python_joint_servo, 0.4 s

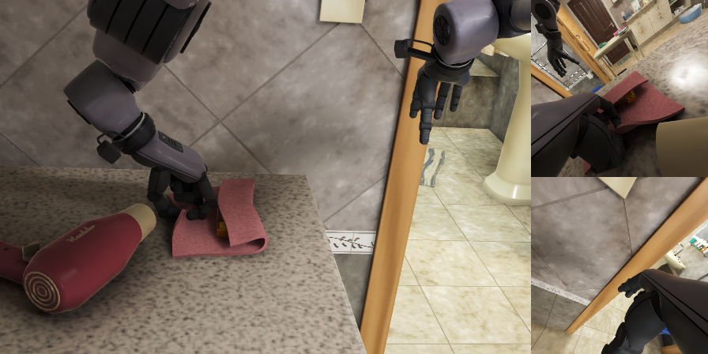R joints 38 -20 33 148 39 -153, 621 57 107, 0 0 -100, 100 0 0, 96, tips 15 -12 123, 26 105 124, 5 106 125, -16 106 122, -40 102 103. L joints 11 28 51 73 -72 -105, 376 409 0, 2 -5 -100, -33 94 -6, 0, tips 15 -44 108, 22 -60 108, 5 -44 65, -12 -42 58, -27 -39 53. Torso joints 705. Camera -462 206 506, 89 9 -44, 14 -99 8
right.servo_j([0.670, -0.344, 0.578, 2.578, 0.684, -2.678])
right.gripper.move(0.096)
right.move_thumb(0.015, -0.012, 0.123)
right.move_index(0.026, 0.105, 0.124)
right.move_middle(0.005, 0.106, 0.125)
right.move_ring(-0.016, 0.106, 0.122)
right.move_little(-0.040, 0.102, 0.103)
left.servo_j([0.189, 0.484, 0.896, 1.269, -1.251, -1.831])
left.gripper.move(0.000)
left.move_thumb(0.015, -0.044, 0.108)
left.move_index(0.022, -0.060, 0.108)
left.move_middle(0.005, -0.044, 0.065)
left.move_ring(-0.012, -0.042, 0.058)
left.move_little(-0.027, -0.039, 0.053)
torso.move(0.705)

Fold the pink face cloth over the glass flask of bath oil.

left.servo_j([0.066, 0.417, 1.260, 0.878, -1.282, -1.475])
left.move_thumb(0.016, -0.049, 0.106)
left.move_index(0.021, -0.056, 0.107)
left.move_middle(0.005, -0.045, 0.062)
left.move_ring(-0.012, -0.043, 0.056)
left.move_little(-0.028, -0.040, 0.051)
